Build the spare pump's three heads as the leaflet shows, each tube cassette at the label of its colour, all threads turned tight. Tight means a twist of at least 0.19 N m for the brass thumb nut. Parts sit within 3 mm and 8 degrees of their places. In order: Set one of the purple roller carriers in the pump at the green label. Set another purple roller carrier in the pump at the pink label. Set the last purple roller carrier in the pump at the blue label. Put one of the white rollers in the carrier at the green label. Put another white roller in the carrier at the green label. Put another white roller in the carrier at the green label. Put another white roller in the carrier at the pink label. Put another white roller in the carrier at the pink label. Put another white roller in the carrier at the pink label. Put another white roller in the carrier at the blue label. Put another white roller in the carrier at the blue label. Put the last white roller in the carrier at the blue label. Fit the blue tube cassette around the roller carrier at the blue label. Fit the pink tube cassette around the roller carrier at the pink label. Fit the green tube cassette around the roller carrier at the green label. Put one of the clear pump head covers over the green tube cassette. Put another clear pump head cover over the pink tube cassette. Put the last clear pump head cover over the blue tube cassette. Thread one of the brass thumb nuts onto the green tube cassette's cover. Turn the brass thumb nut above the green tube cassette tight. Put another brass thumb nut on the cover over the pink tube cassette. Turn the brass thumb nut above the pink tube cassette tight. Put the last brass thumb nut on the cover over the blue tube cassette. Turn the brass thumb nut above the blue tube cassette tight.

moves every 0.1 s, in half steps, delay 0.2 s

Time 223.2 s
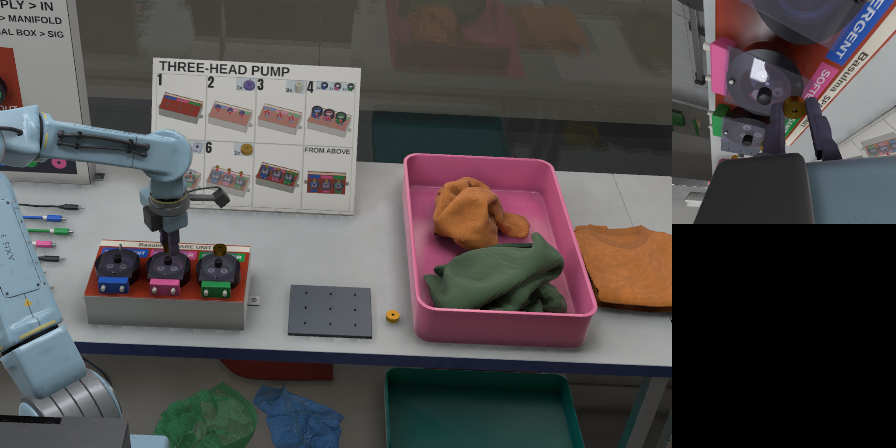C537 R445764574501600500443500582027e379687532

hold
R500492500
R503484496501496502500
R506484499500460500500
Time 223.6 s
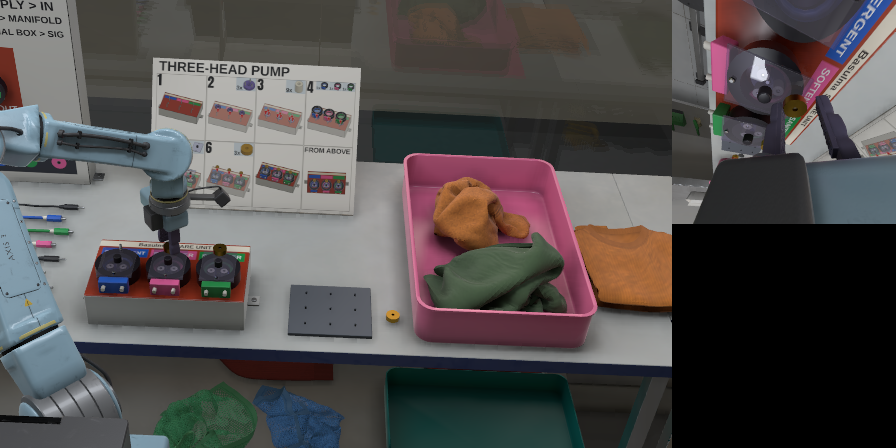C537 R445763574501600500443500582032e379687531

R510494506500416500500
R508500512500396500500
R506500512500392500500
R502500513500390500500
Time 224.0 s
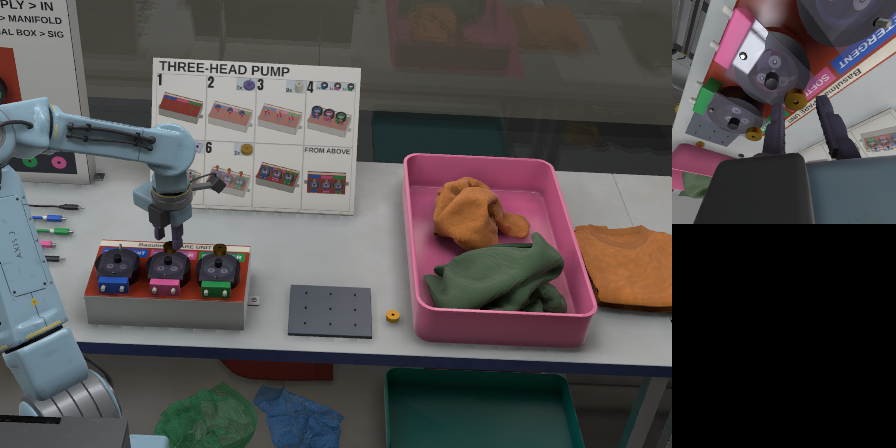C537 R446761575500600501409500543032e388678527

R500500513500390500500
R497500513500392500500
R496498513500390500500
R493498513500390500500
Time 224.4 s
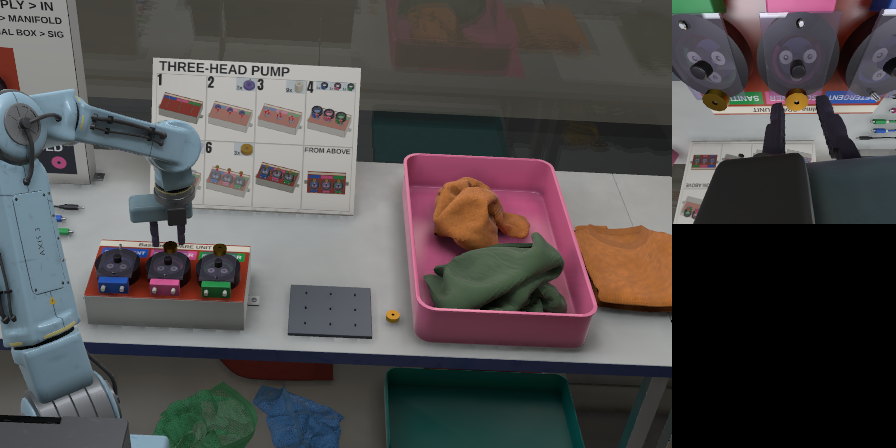C537 R446761578500600501408501461032e400671523

R489500510499390498500
R488500506497392499500
R486500503498390501500
R485500501500388500500
